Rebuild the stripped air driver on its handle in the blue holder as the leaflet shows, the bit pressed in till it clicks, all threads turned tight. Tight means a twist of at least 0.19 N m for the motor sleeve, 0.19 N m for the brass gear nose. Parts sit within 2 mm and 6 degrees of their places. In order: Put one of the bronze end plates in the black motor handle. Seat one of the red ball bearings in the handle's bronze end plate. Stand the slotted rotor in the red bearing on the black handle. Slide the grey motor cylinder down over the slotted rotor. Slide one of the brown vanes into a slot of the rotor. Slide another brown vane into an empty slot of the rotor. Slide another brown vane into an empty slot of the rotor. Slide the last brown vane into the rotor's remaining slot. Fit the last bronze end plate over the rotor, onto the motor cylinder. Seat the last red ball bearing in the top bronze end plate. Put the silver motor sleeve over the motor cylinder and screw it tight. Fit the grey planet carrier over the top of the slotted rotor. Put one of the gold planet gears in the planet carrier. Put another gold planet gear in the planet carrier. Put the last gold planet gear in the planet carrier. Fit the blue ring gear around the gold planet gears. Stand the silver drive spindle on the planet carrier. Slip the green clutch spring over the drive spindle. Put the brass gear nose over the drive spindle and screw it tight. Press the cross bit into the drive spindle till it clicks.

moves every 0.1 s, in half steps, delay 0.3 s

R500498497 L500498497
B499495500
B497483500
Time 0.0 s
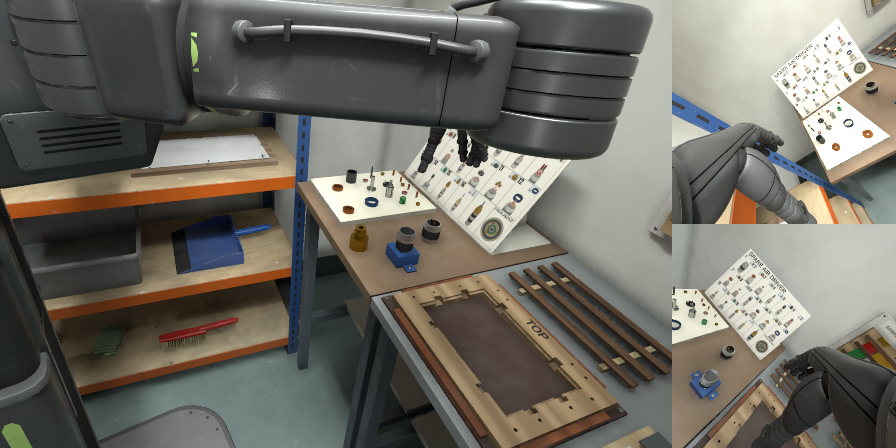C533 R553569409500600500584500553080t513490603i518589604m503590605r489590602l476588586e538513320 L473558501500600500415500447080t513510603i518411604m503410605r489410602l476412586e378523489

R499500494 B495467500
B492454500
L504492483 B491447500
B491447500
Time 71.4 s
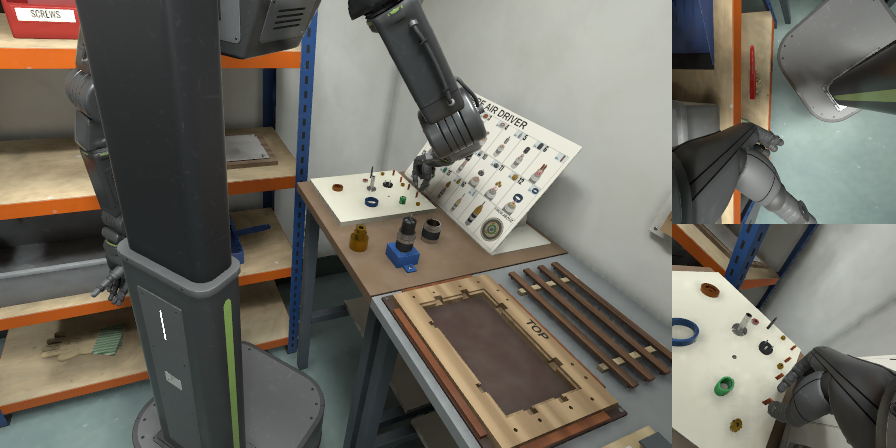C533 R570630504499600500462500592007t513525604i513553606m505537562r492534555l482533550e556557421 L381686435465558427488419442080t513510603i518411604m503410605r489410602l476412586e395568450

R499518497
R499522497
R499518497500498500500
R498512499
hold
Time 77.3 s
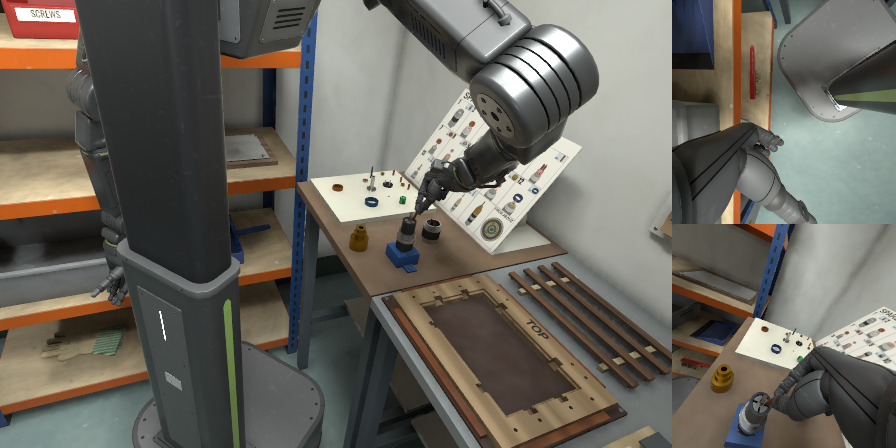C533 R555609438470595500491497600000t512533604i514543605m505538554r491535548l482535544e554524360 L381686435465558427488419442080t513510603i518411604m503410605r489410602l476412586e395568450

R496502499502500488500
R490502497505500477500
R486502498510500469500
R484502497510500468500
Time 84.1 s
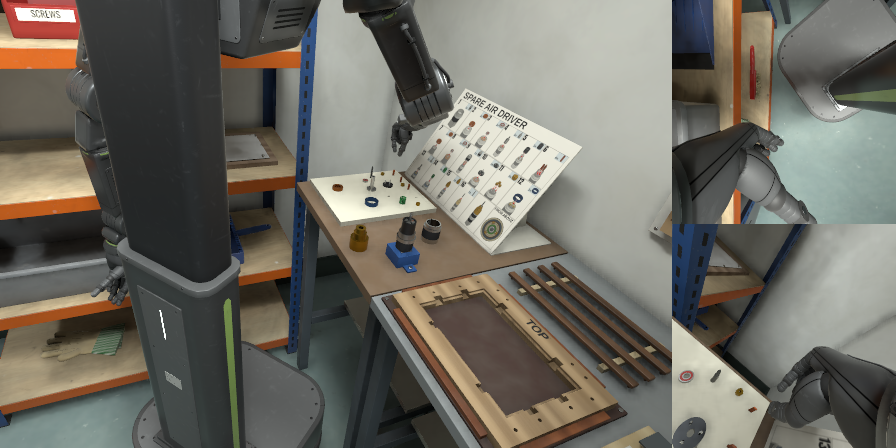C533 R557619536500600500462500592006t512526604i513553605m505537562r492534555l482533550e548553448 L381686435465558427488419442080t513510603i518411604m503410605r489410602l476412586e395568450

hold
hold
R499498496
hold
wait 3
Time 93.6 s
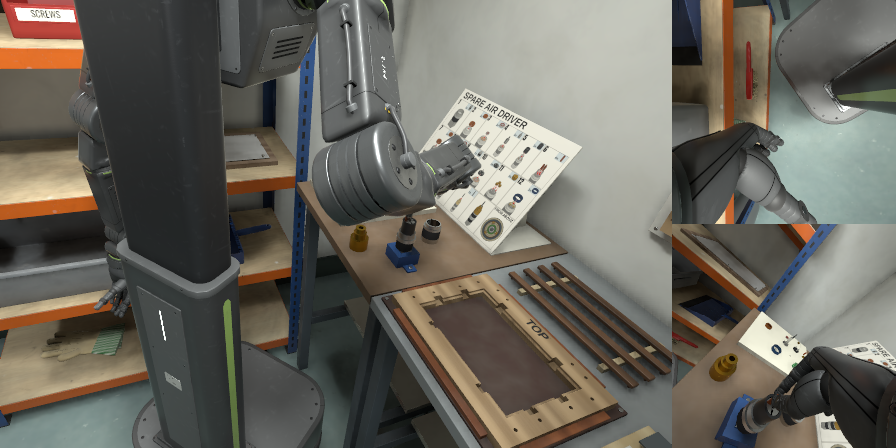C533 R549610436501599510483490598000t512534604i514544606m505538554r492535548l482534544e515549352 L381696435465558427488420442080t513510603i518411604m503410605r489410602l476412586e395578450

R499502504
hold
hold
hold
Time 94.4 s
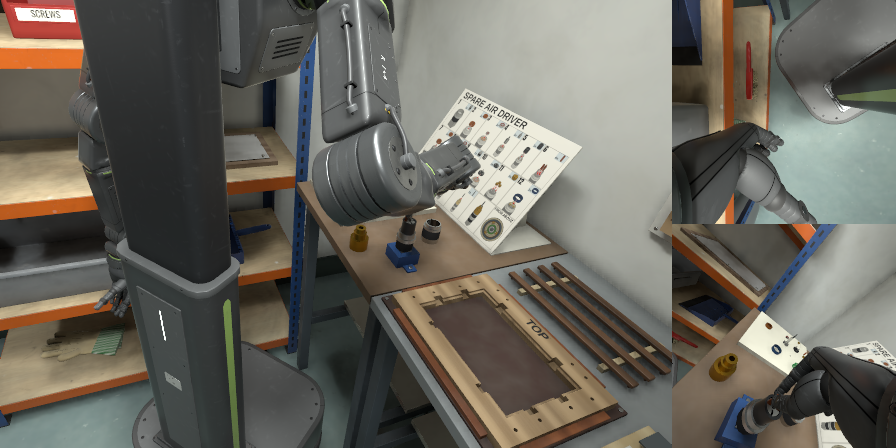C533 R549610436501599510483490598000t512534604i514544606m505538554r492535548l482534544e515550352 L381696435465558427488420442080t513510603i518411604m503410605r489410602l476412586e395578449

hold
hold
hold
Rt502505498i501494498
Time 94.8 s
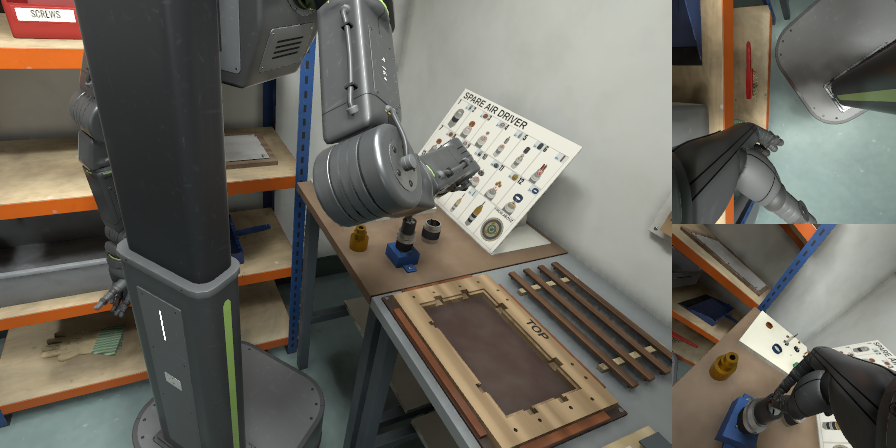C533 R549611437501599510483490598000t512534604i514544606m505538554r492535548l482534544e515550352 L381696435465558427488420442080t513510603i518411604m503410605r489410602l476412586e395578449

Rt500502499i500498499
Rt500499500i500501500
Rt500499500
Rt500498500i500502500
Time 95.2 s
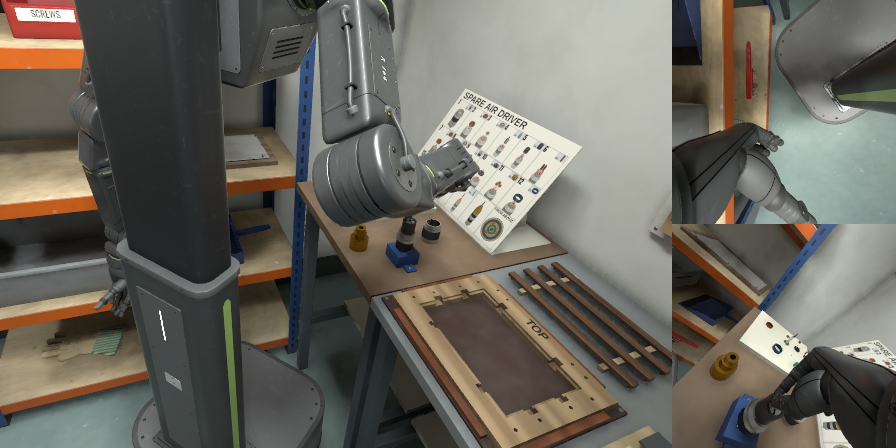C533 R549611437501599510483490598000t513534604i514544606m505538554r492535548l482534544e515550352 L381696435465558427488420442080t513510603i518411604m503410605r489410602l476412586e395578449

Rt500498500i500502500
Rt500494500i499507500m500500501r500500501l500500501
Rt500495500m500498503r500498502l500500502
Rm500500503r500499505l500500503
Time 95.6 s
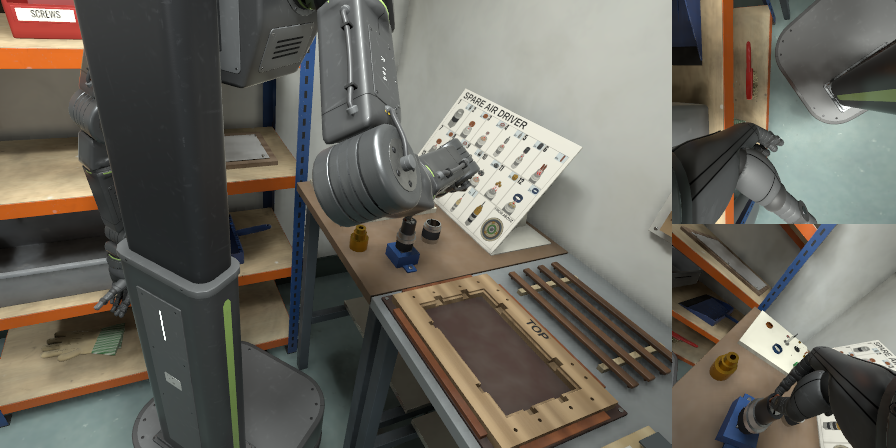C533 R549611437501599510483490598000t512532604i514546606m505538554r492535548l482534544e515550352 L381696435465558427488420442080t513510603i518411604m503410605r489410602l476412586e395578449

Rm500498504
Rm500499503r500500503l501498503
Rm500499503r500500503l500499503
Rr500500502l500499502
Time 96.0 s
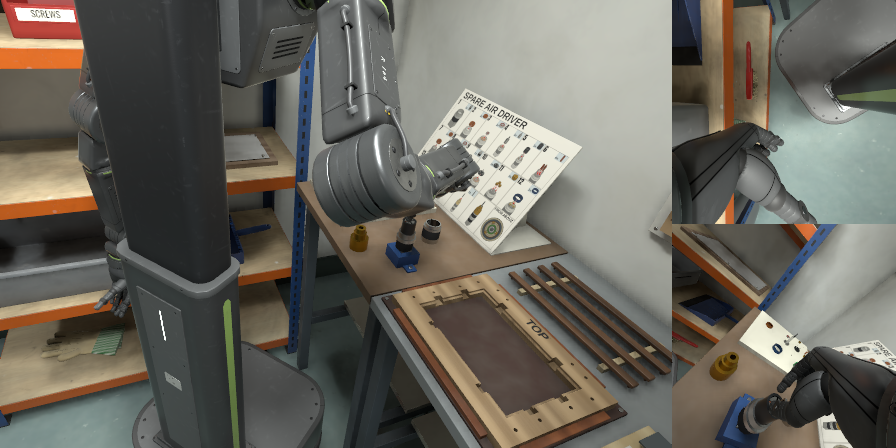C533 R549611437501599510483490598005t512527604i513552606m505537557r492534552l482534546e515550352 L381696435465558427488420442080t513510603i518411604m503410605r489410602l476412586e395578449

R500496500m500500502l500500501
R500490500m500501501
R499484502m500501501
R499480502
R499476502
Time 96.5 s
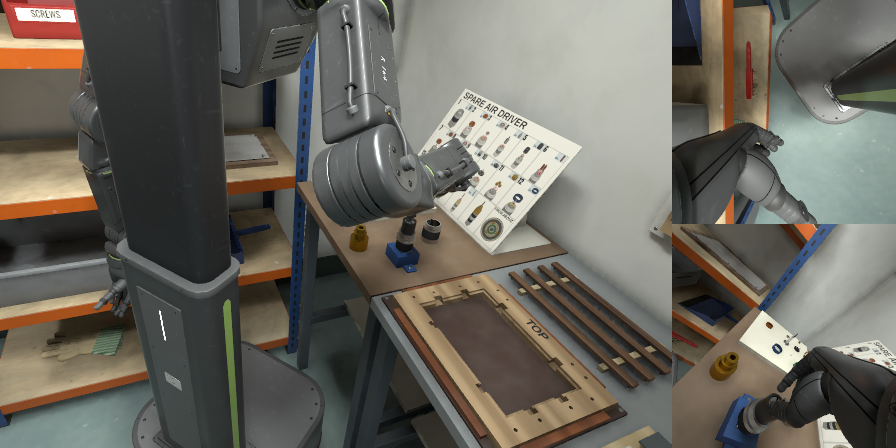C533 R549611436501599510483490598005t512526604i513553606m506535561r492534555l482533550e515550352 L381696435465558427488419442080t513510603i518411604m503410605r489410602l476412586e395578449

R499474502499500502500m500500501
hold
R501490503
hold
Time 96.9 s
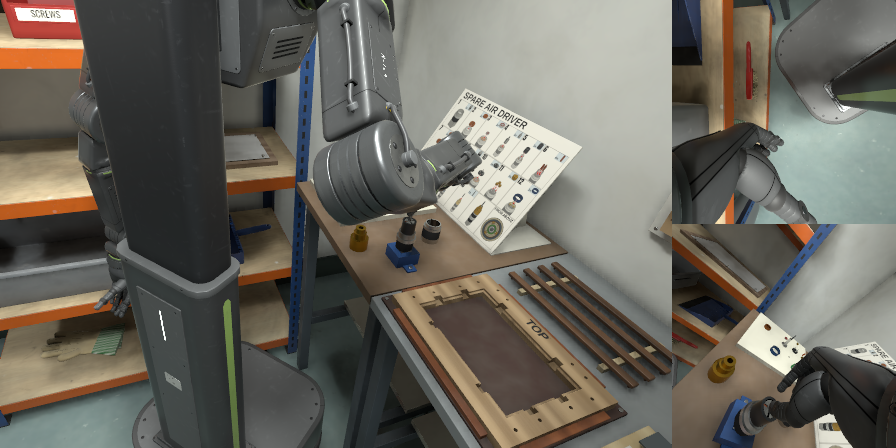C533 R549608436501599510483490598005t512526604i513553606m506536562r492534555l482533550e515549351 L381696435465558427488419442080t513510603i518411604m503410605r489410602l476412586e395578450

hold
hold
R501490515498498499500t500499500
R504480533498496499500
R508478559498494499500
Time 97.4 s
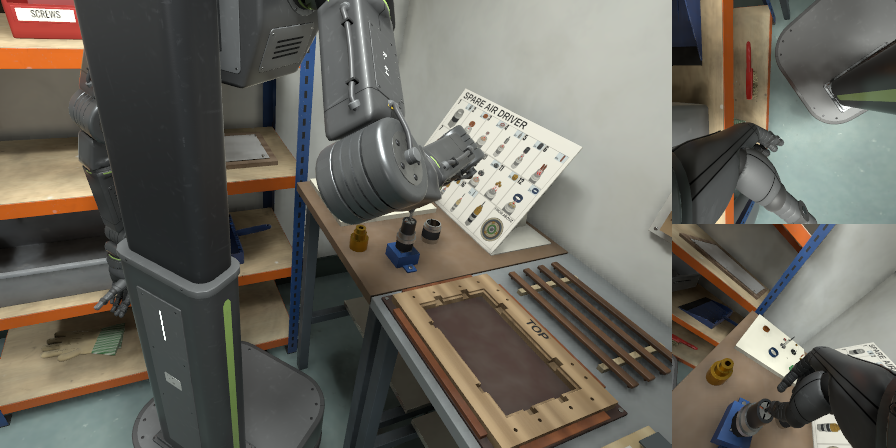C533 R549606437500599510483490598005t512526604i513553606m506536563r492534555l482533550e516548351 L381696435465558427488420442080t513510603i518411604m503410605r489410602l476412586e395578449

R512482581496492499500e565546548
R514492603496490501500e578558571
R515498618496488501500e587564590
R516504627496488499500e588562606
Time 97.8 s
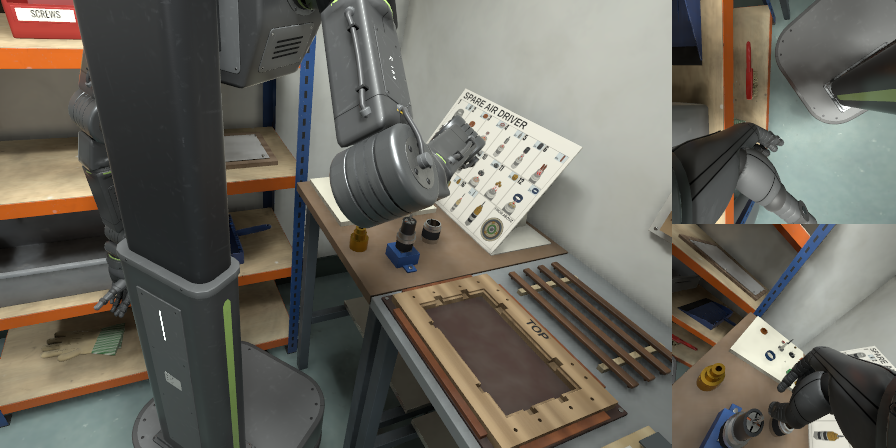C533 R550603442500600509480491598006t512525604i513553606m506536563r492534555l482533550e520550353 L381696435465558427488420442080t513510603i518411604m503410605r489410602l476412586e395578449

R518508629494490498500e581558616
R520514630496490499500e568554624
R518518629496492499500
R517522631498492499500
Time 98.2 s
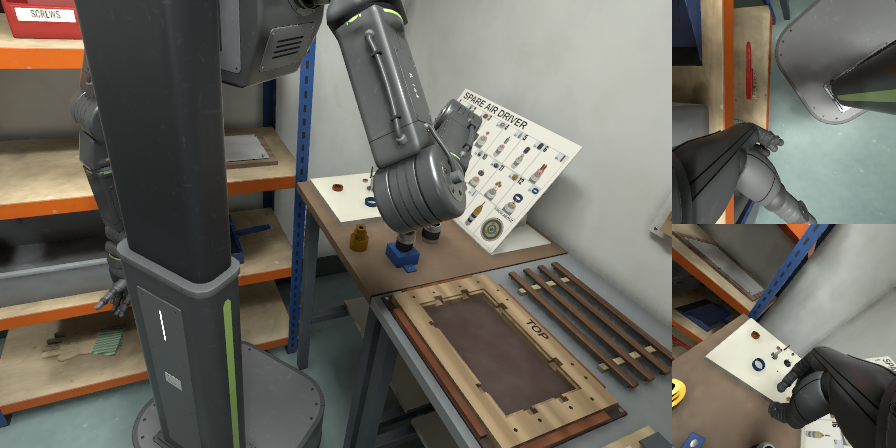C533 R553603462499600506474494596006t512525604i513553606m506536563r492534555l482533550e534560366 L381696435465558427488419442080t513510603i518411604m503410605r489410602l476412586e395578450

R515524631498492499500
R516528629498492499500
R515534626498492499500
R515540624499494497500
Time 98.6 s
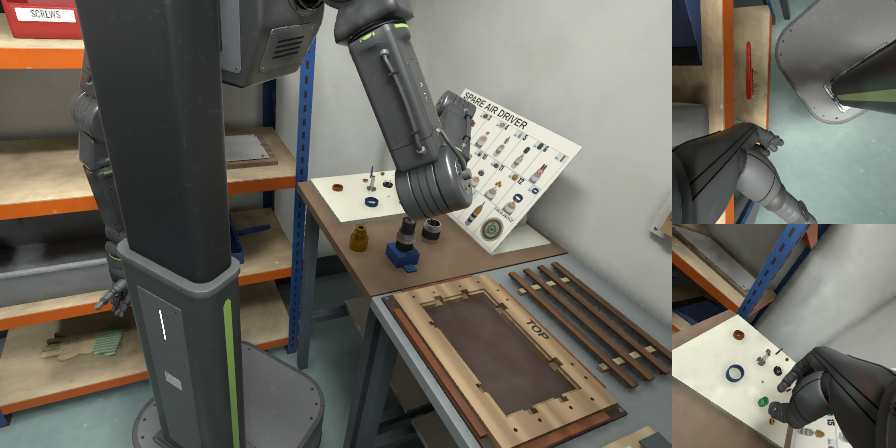C533 R556607484499600503469497595006t512525604i513553606m506536563r492534555l482533550e544569388 L381696435465558427488419442080t513510603i518411604m503410605r489410602l476412586e395578450

R514546622499494497500
R512552613
R510556602501496498500
R508558582501496498500
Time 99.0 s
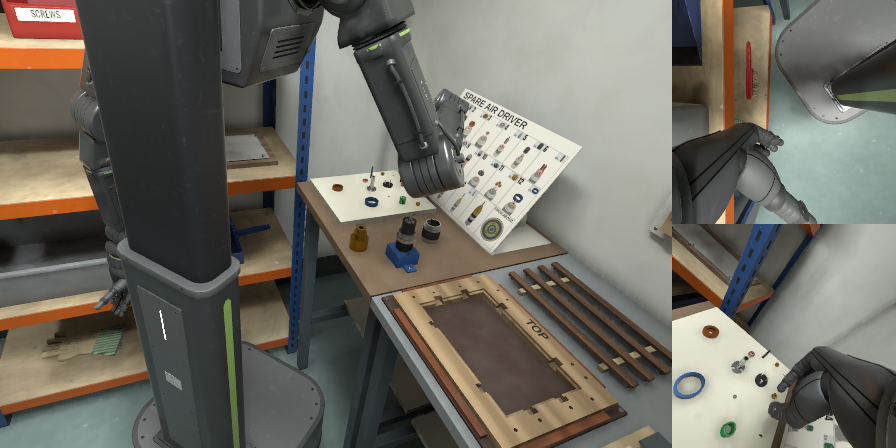C533 R559613505500600501465499594006t512525604i513553606m506536563r492534555l482533550e548572410 L381696435465558427488419442080t513510603i518411604m503410605r489410602l476412586e395578450

R505558563
R502554539
R500544521
R498528508
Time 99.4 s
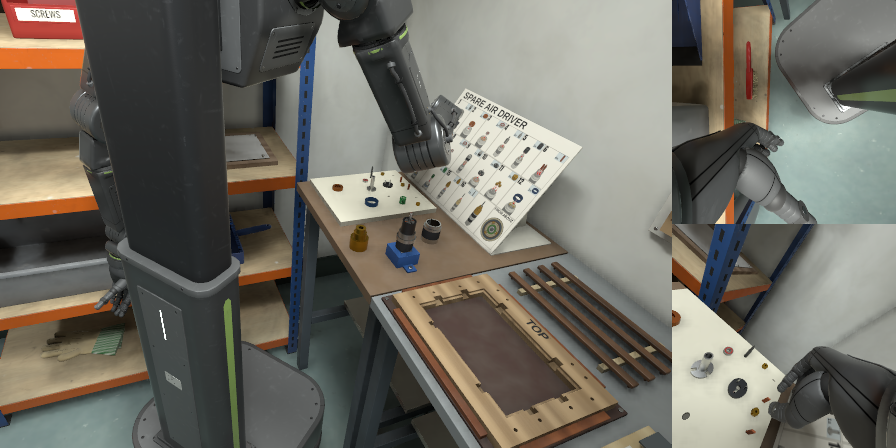C533 R561621520500600500463500593006t512525604i513553606m506536563r492534555l482533550e547571430 L381696435465558427488419442080t513510603i518411604m503410605r489410602l476412586e395578450

R496514501500498500500
hold
hold
hold
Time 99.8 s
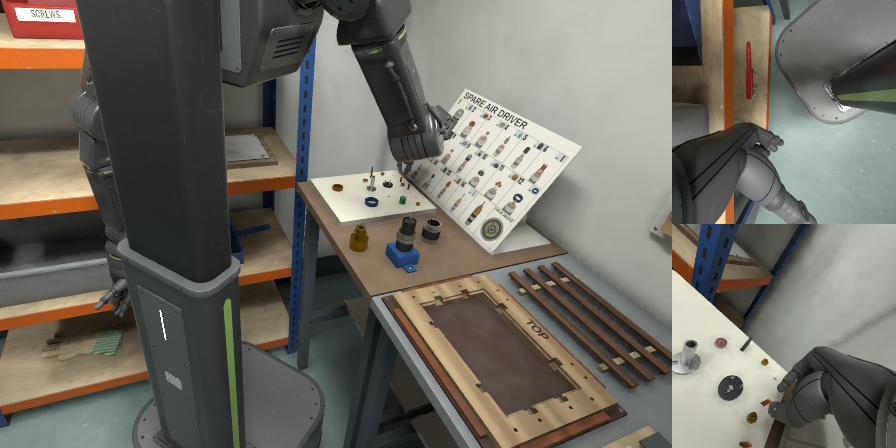C533 R562629525500600500462500593006t512525604i513553606m506536563r492534555l482533550e546569438 L381696435465558427488419442080t513510603i518411604m503410605r489410602l476412586e395578450

hold
hold
hold
R499498496
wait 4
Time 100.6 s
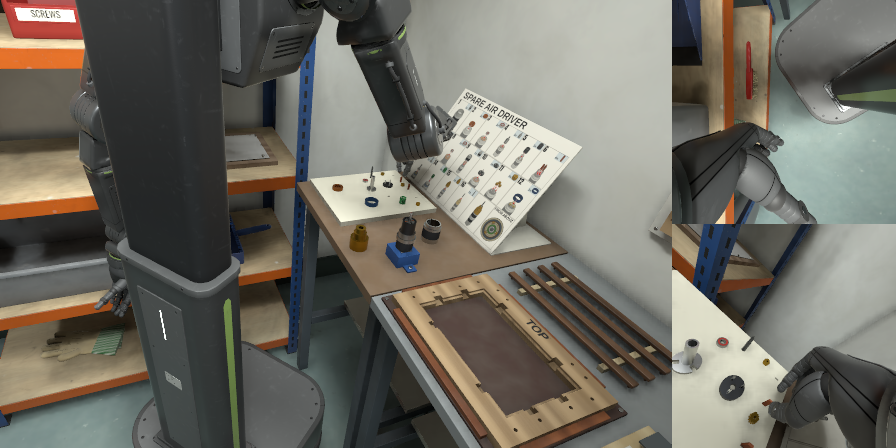C533 R561630525500600500461500592006t512525604i513553606m506536563r492534555l482533550e545569439 L381696435465558427488419442080t513510603i518411604m503410605r489410602l476412586e395578450

R501508498
R501516498
R501520498
R499518497
R499512497
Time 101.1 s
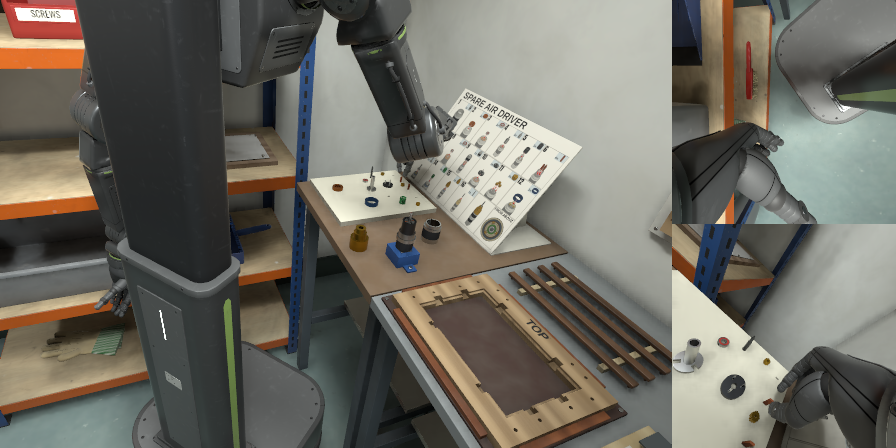C533 R561630525500600500461500592006t512525604i513553606m506536563r492534555l482533550e545569438 L381696435465558427488419442080t513510603i518411604m503410605r489410602l476412586e395578450

hold
hold
hold
R500498500500498500500t500502500i500496500
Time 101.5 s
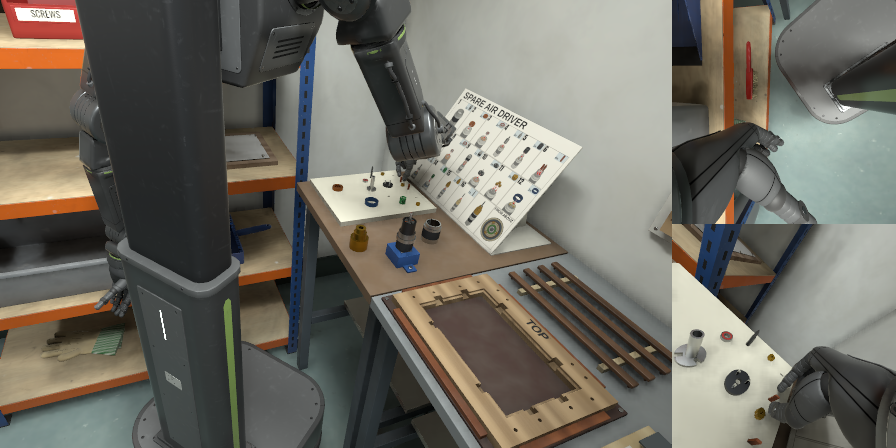C533 R562633525500600500461500592006t512525604i513553606m506536563r492534555l482533550e545569439 L381696435465558427488419442080t513510603i518411604m503410605r489410602l476412586e395578450

Rt501504500i501494500
Ri501493499
Rt500504500i501493499
Rt500504500i501495499
Rt500504500
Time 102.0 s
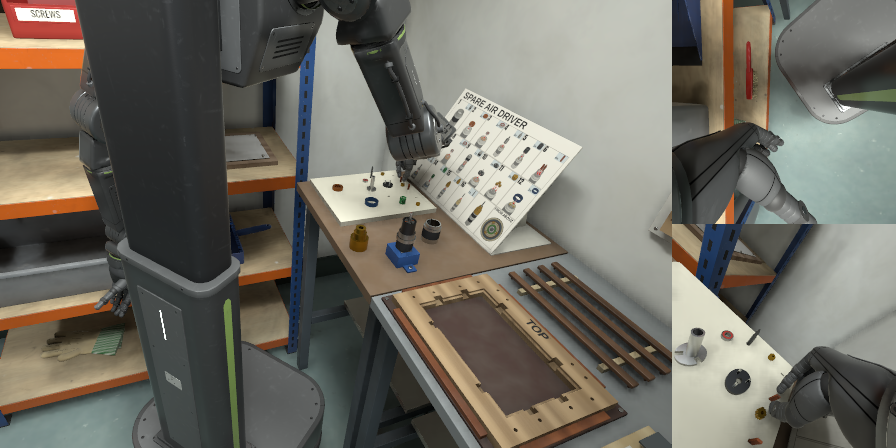C533 R562634525500600500461500592005t512526604i513551606m506536563r492534555l482533550e545569440 L381696435465558427488419442080t513510603i518411604m503410605r489410602l476412586e395578450

R499498497t500504500i500500501
R499490497t500502499i500498499
R499478497t500506498i501492497m500500498r500500498l500500498
R499460496501490503500m500500497l501500498
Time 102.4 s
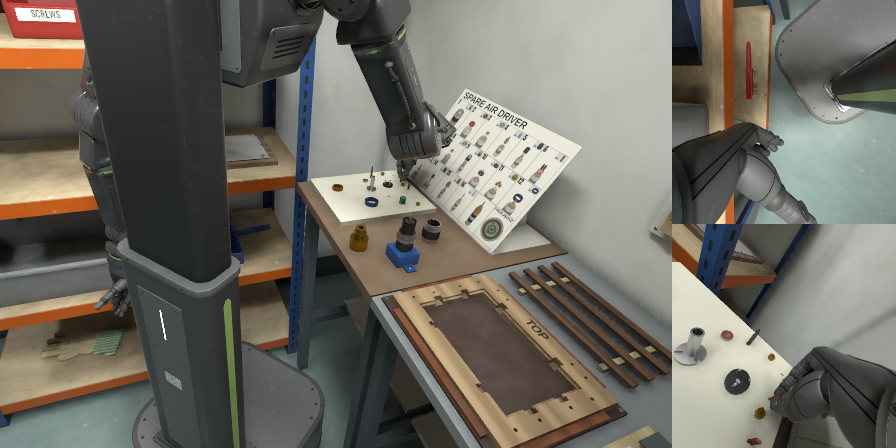C533 R562633525500600500461500592000t513531604i514544605m506536563r492534555l482533550e545569440 L381696435465558427488419442080t513510603i518411604m503410605r489410602l476412586e395578450

R499448491499480504500t501506498r500500497
R498440480498468506500t501507498m500500497l501500498
R496440472498460508500m500500497r500500498
R496442459495456509500r500500498l500500498
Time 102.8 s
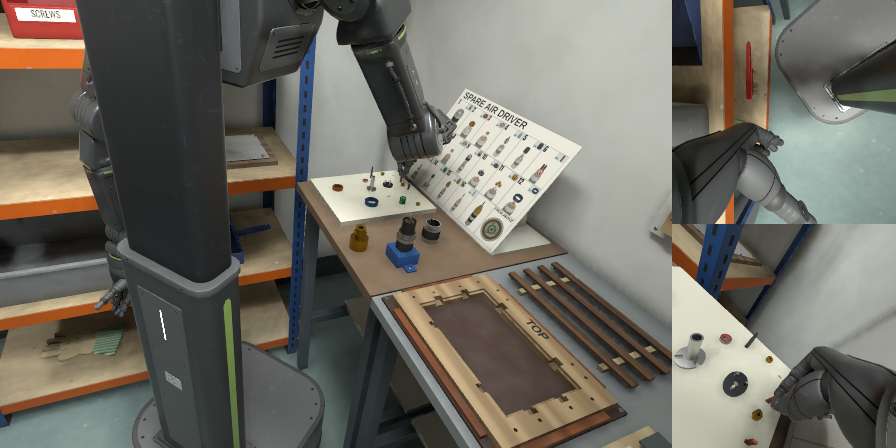C533 R562631525500600500460500591000t512532604i514543605m506536561r492534554l482533548e546569439 L381696435465558427488419442080t513510603i518411604m503410605r489410602l476412586e395578450

R493446450494454511500t501506498m500500497r500500498l500500498e548472480
R492450441493454508500e559464473
R491454434493454508500e563458467
R491458428491454510500m500501499r500501499l500501499e559456466
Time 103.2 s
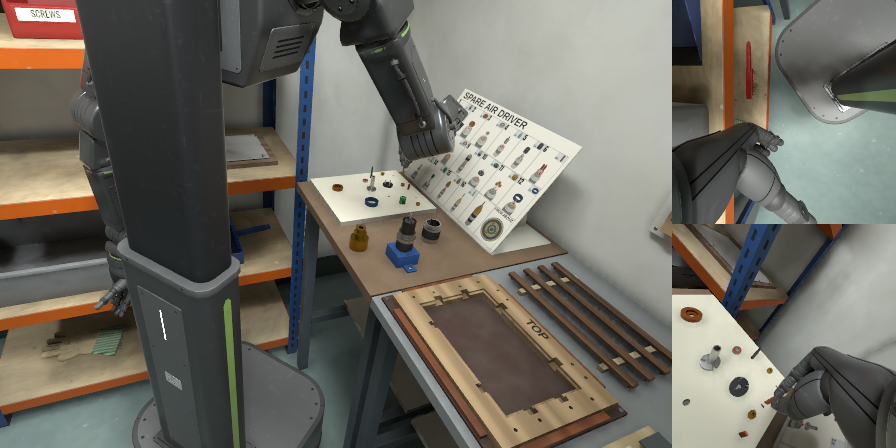C533 R561621521497600498442500581000t512532604i514543605m506536557r492534551l483533546e550567437 L381696435465558427488419442080t513510603i518411604m503410605r489410602l476412586e395578450

R491460424491454510500e557454466
R488462419491454508500e560446462
R487464416491454508500m500500499r499501499e563436461
R487466410489454507500e563428461
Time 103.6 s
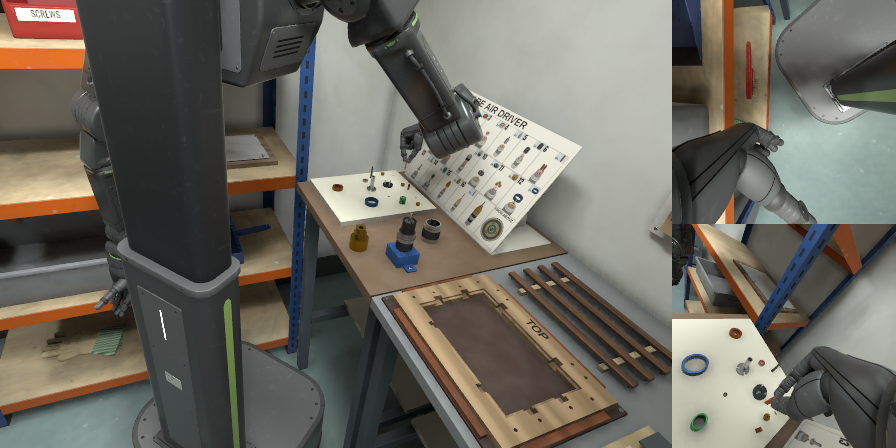C533 R560613510494600493422499563000t512532604i514543605m506537555r492534550l482533545e560561431 L381696435465558427488419442080t513510603i518411604m503410605r489410602l476412586e395578450

R487468403489454507500e558424462
R485470395487456507500e553424458
R483472388487456507500e546424454
R482474379488456505500e539426449
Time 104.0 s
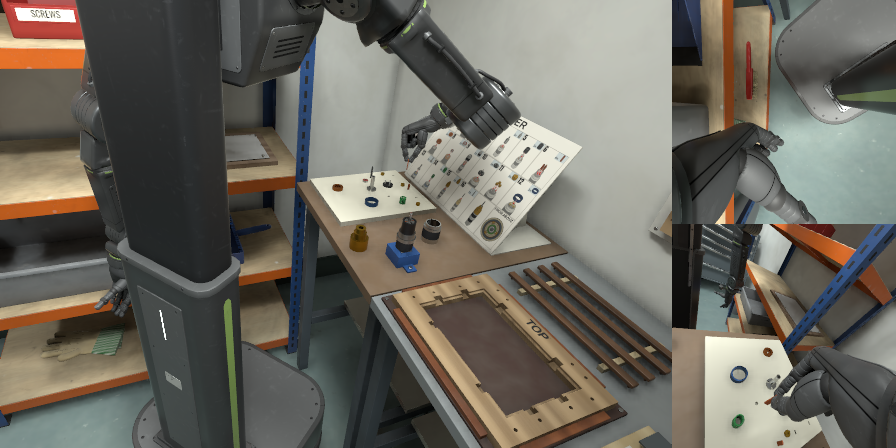C533 R558608499493599488410499543000t512532604i514543605m506537554r492535549l482534544e570551425 L381696435465558427488419442080t513510603i518411604m503410605r489410602l476412586e395578450

R480474372488456505500e532428445
R479478367489460503500e524434438
R479482367491464503500e516442436
R478490369491468503500e511444438
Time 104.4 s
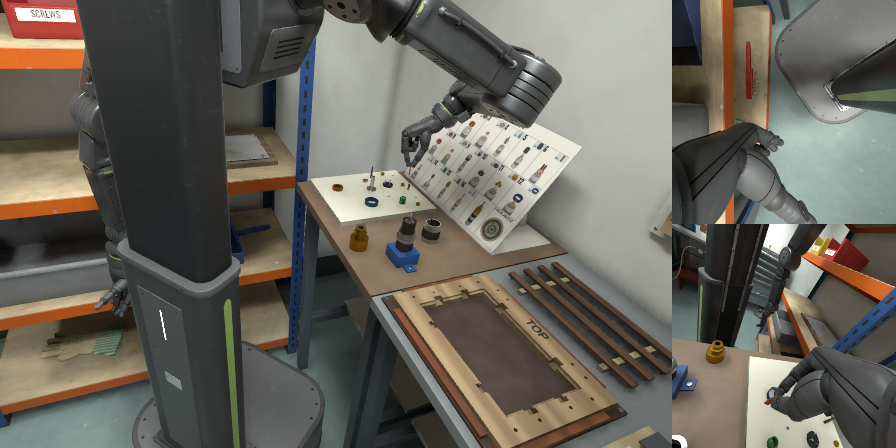C533 R555602479496598479401499515000t512532604i514543605m506537554r491535549l482534544e579538417 L381696435465558427488419442080t513510603i518411604m503410605r489410602l476412586e395578449

R480500378491472501500e507448444
R483516400493480502500e503466459
R488530427496486501500e500486475
R493540456
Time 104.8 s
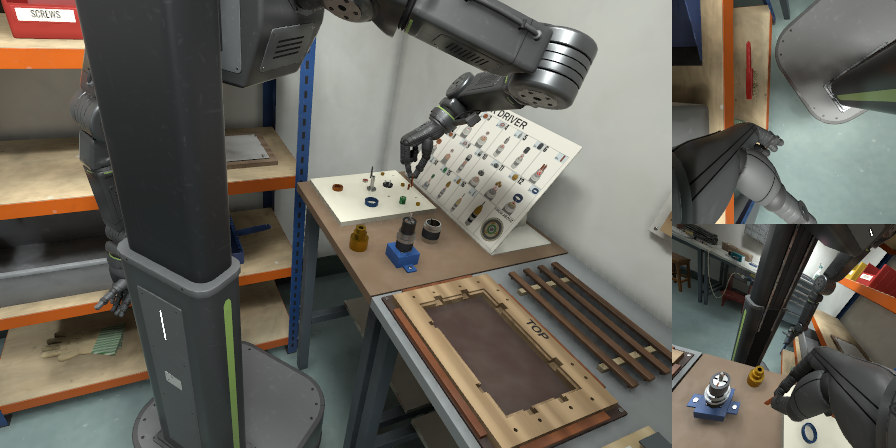C533 R552599456500597474400498493000t512532604i514543605m506537554r491535549l482534544e582527406 L381696435465558427488419442080t513510603i518411604m503410605r489410602l476412586e395578450

R496540480
R498528493
hold
hold
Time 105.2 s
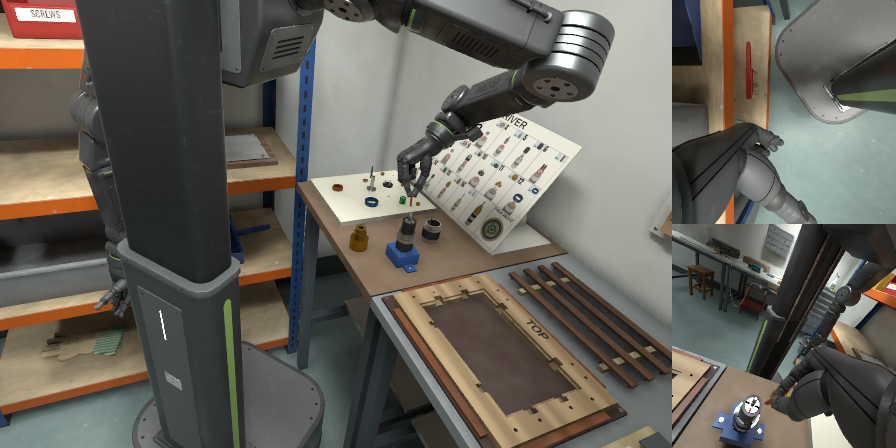C533 R550603442503596472401498483000t512532604i514543605m506537554r491535549l482534544e582523401 L381696435465558427488419442080t513510603i518411604m503410605r489410602l476412586e395578449

hold
hold
hold
R497498501
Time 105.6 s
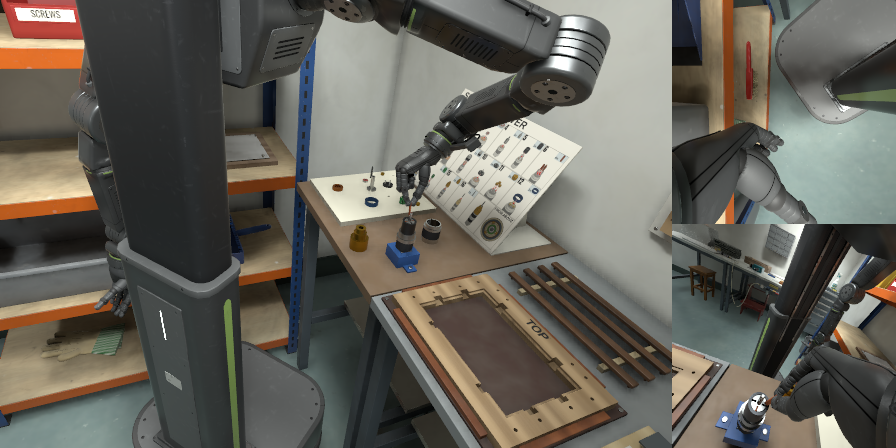C533 R550607441502596471401498483000t512532604i514543605m506537554r491535549l482534544e582525401 L381696435465558427488419442080t513510603i518411604m503410605r489410602l476412586e395578449

hold
R497498503
hold
hold
R498500499
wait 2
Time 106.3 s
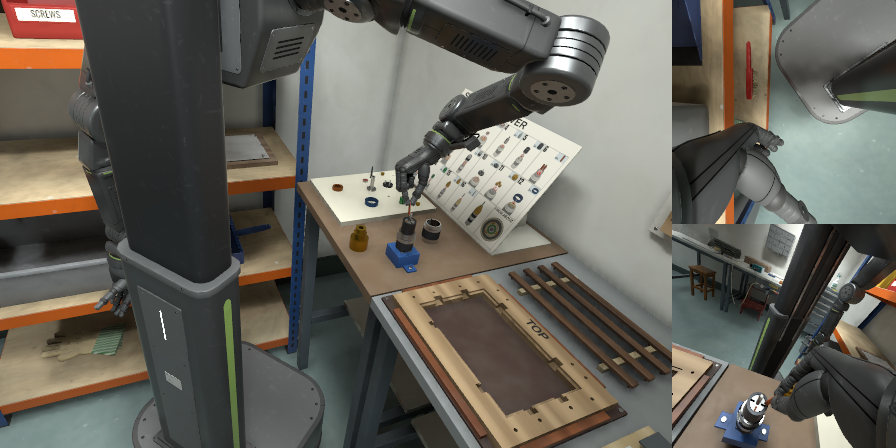C533 R550607442503596471401498483000t512532604i514543605m506537554r491535549l482534544e582525402 L381696435465558427488419442080t513510603i518411604m503410605r489410602l476412586e395578449

R499502497498502499500
R499504497499504497500
R497504497499506497500
R497504497499506496500
R497504497
R499506497
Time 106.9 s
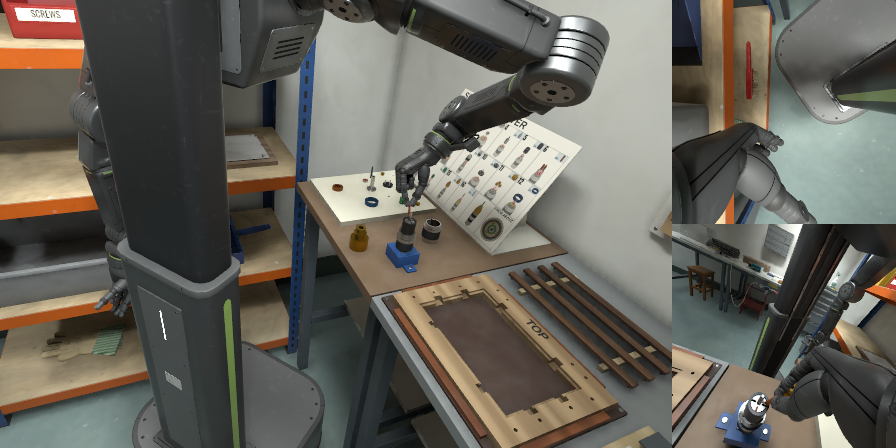C533 R550607441503596471401498485000t512532604i514543605m506537554r491535549l482534544e582525402 L381696435465558427488419442080t513510603i518411604m503410605r489410602l476412586e395578449

R498506499
hold
R497502501
R497502503
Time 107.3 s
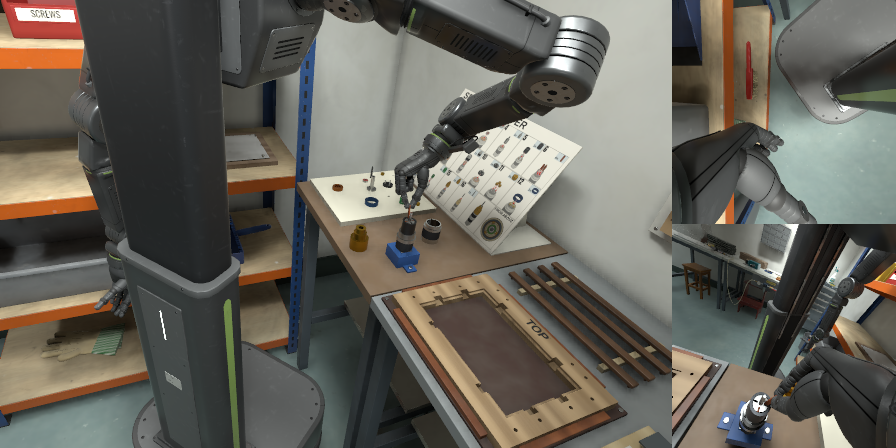C533 R550608441504595470401500487000t512532604i514543605m506537554r491535549l482534544e582525401 L381696435465558427488419442080t513510603i518411604m503410605r489410602l476412586e395578449

hold
R497502503502500501500t502506498
R501502498511500504500
R502502492523500507500
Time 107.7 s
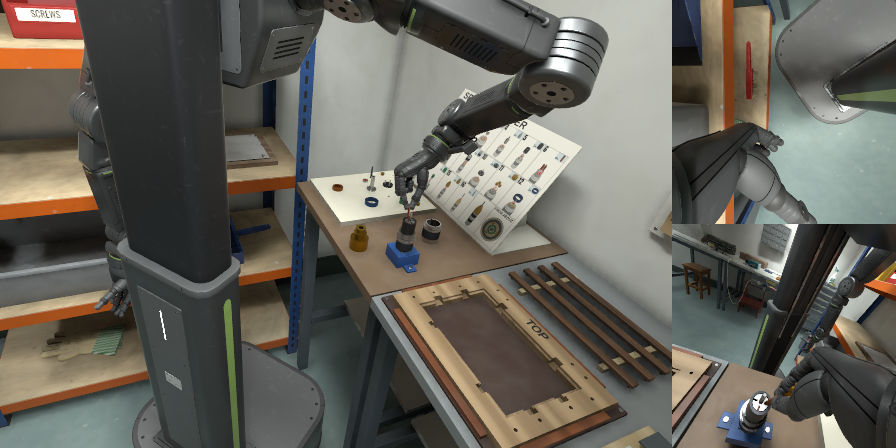C533 R550609441504595470401500487000t512532604i514543605m506537554r491535549l482534544e582525401 L381696435465558427488419442080t513510603i518411604m503410605r489410602l476412586e395578449

R502502486533500508500
R503502484533500508500
R502502488523500505500
hold
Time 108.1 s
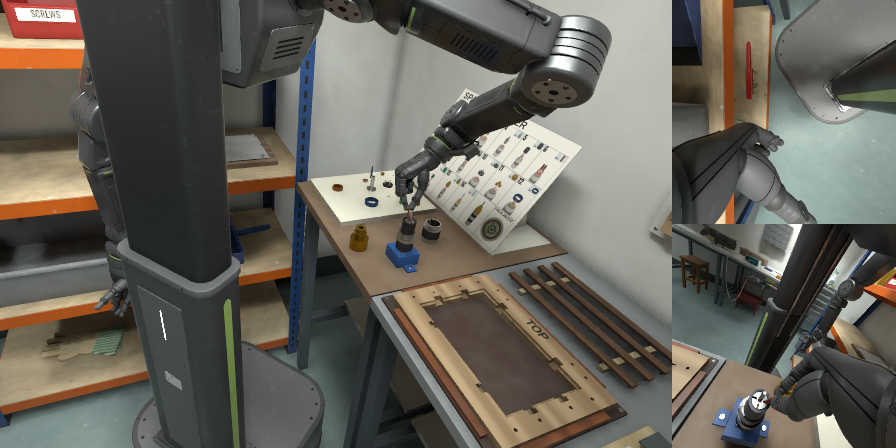C533 R550609441501597478401498487000t513532604i514543605m506537554r491535549l482534544e582525400 L381696435465558427488419442080t513510603i518411604m503410605r489410602l476412586e395578449

R500500500506500502500
hold
hold
hold
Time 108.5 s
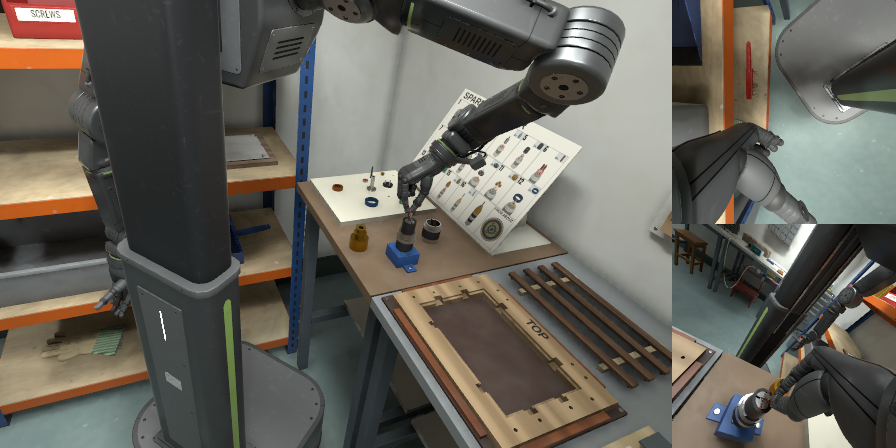C533 R550610439498600490401497486000t513532604i514543605m506537554r491535549l482534544e581522394 L381696435465558427488419442080t513510603i518411604m503410605r489410602l476412586e395578449

R498500499
R498504499
R497506501
R497506501
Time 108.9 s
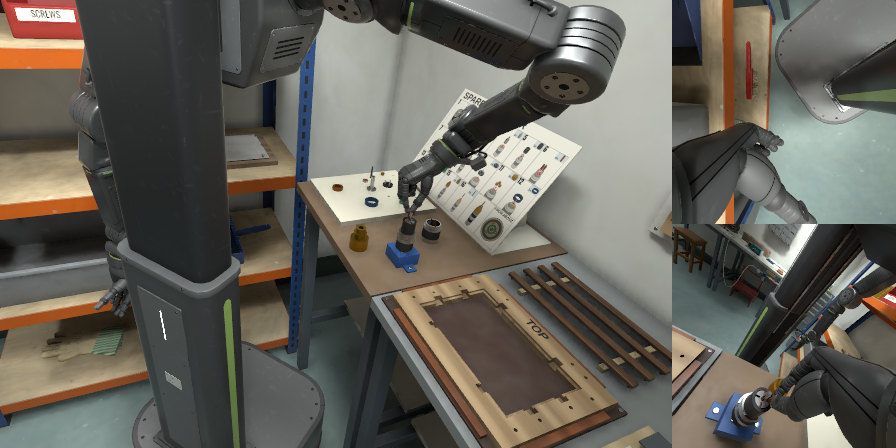C533 R550610440497600491401496486000t513532604i514543605m506537554r491535549l482534544e581521393 L381696435465558427488419442080t513510603i518411604m503410605r489410602l476412586e395578449

hold
hold
hold
Rt501505498i501495498
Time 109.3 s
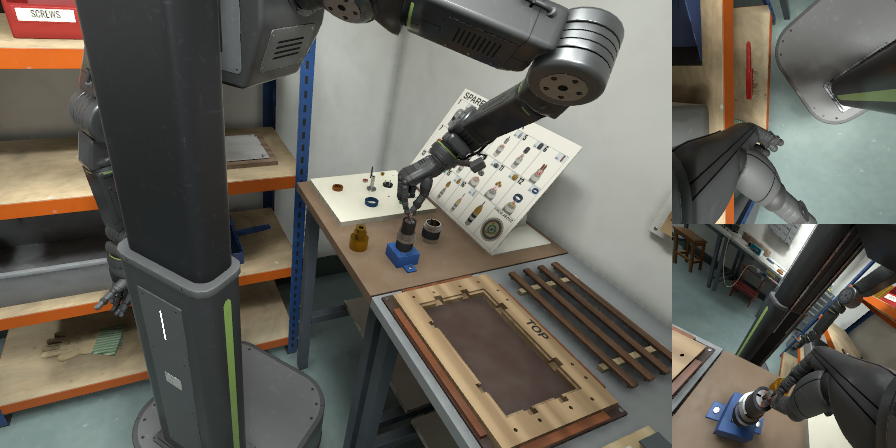C533 R550611440497600491401496486000t513532604i514543605m506537554r491535549l482534544e581522394 L381696435465558427488419442080t513510603i518411604m503410605r489410602l476412586e395578449

Rt500502500i500498500
Rt500499500i500501500
Rt500499500i500501500
Rt500498500i500502499
Rt500498500i499504500
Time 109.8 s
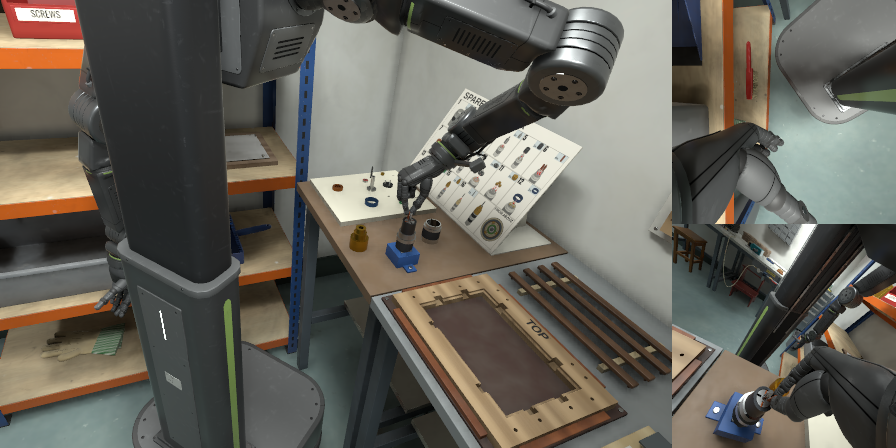C533 R550611440497600491401496486000t513532604i514544606m506537554r491535549l482534544e581522394 L381696435465558427488419442080t513510603i518411604m503410605r489410602l476412586e395578449

Rt501496499i499509499m500500501r500500501l500500501
Ri499512499m500499505r500499504l500499502
Rt500498500i499508499m500499506l501498503
Rm500498504r500500503l500499504
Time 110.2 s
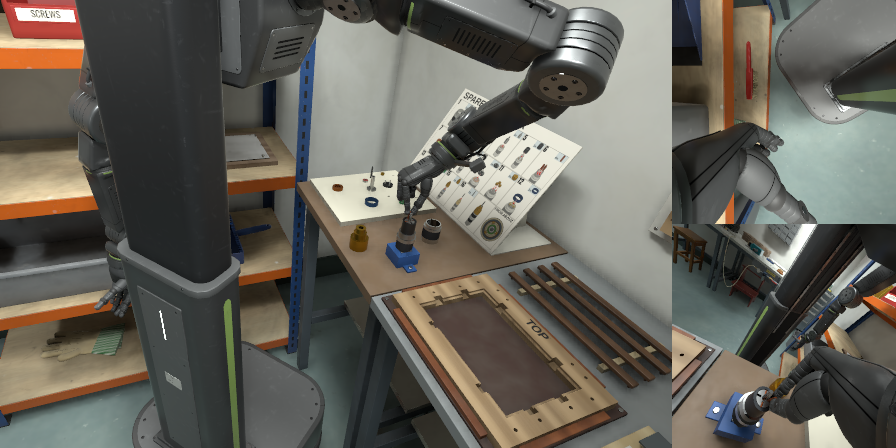C533 R550611440497600491401496486000t512529605i514543605m506537554r491535549l482534544e581522394 L381696435465558427488419442080t513510603i518411604m503410605r489410602l476412586e395578449

Ri500500501m500499503r500500503l500500503
Rm500500502r500500502l500500502
R498498499r500500502
R498492499l500500501
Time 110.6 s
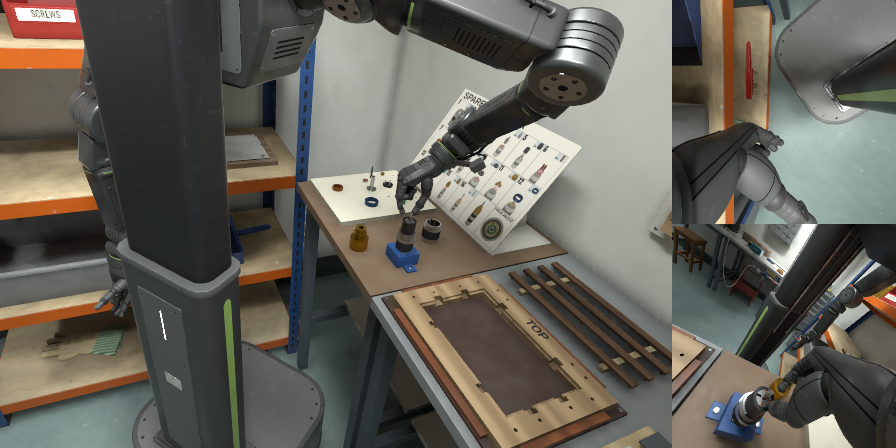C533 R550611440498600491401496486006t513526604i513553605m506536559r491534552l482532547e581522394 L381696435465558427488419442080t513510603i518411604m503410605r489410602l476412586e395578449

R498484499m499501501
R498472499
R498466499
R497474501
hold
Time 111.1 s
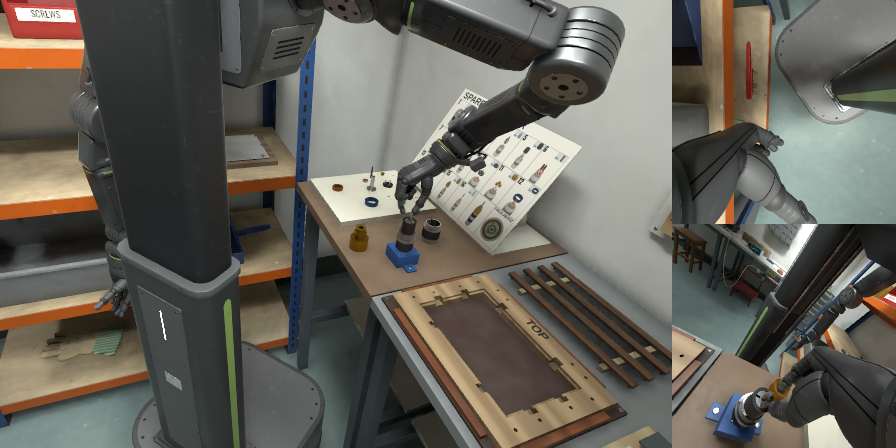C533 R550610440497600491401496486005t513526604i513552605m506536561r491534555l482533550e581521393 L381696435465558427488419442080t513510603i518411604m503410605r489410602l476412586e395578449

hold
hold
R503486516500504500500t500499500i500501500
R506476533500508500500
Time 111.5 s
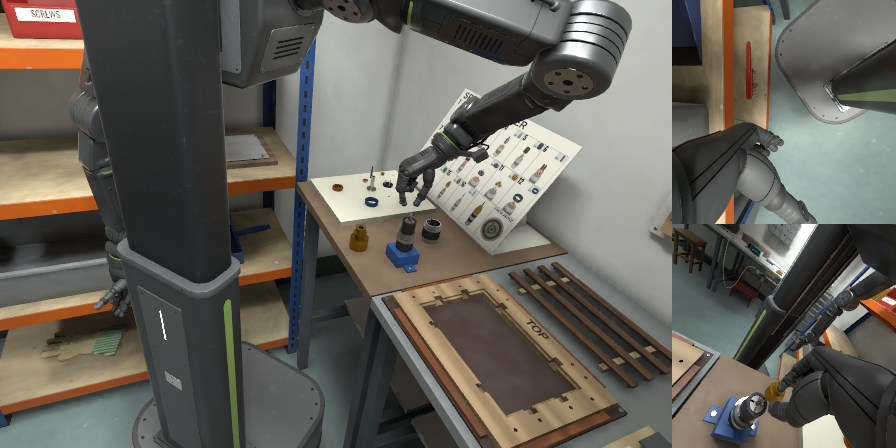C533 R550606440498600492401497486005t513526604i513552605m505536562r491534555l482533550e581519392 L381696435465558427488419442080t513510603i518411604m503410605r489410602l476412586e395578449

R512476562500516500500i499501500
R516484587500522500500
R520496609501528498500
R524504623503534499500
